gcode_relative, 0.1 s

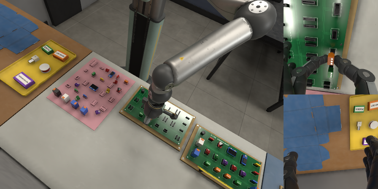R 536 -448 334, 0 0 -100, 0 100 0, 126, tips 0 -75 145, 23 74 147, 0 74 147, -23 74 147. L 464 413 56, -8 0 -100, 100 5 -8, 5, tips 0 13 144, 23 -80 145, 0 -10 146, -23 -78 145. Base. Camera 795 484 728, -51 -21 -84, -56 82 13

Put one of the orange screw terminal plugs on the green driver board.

T2 G91 G1 X0.6 Y-0.4 Z-0.4 A-0.2 B0.5 C-0.2 S0.0
